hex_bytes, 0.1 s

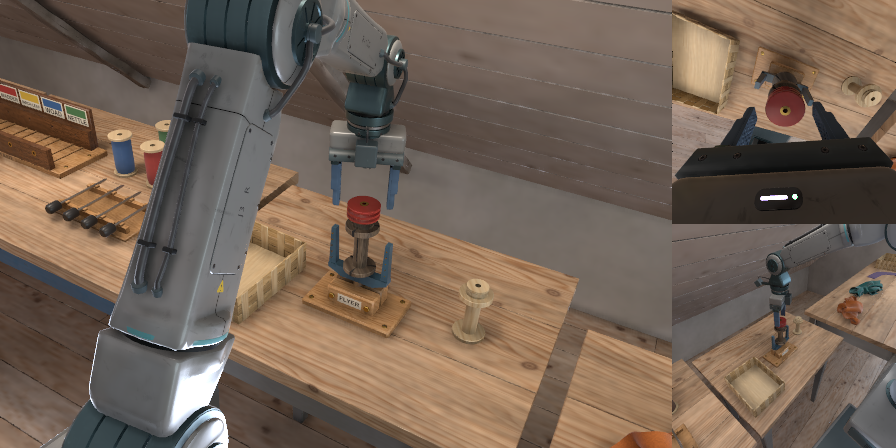R 63 497 828, 0 100 0, 100 0 -9, 74. Camera 720, 2 55 83, 100 -4 0

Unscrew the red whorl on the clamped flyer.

7FC80582D80280492453C
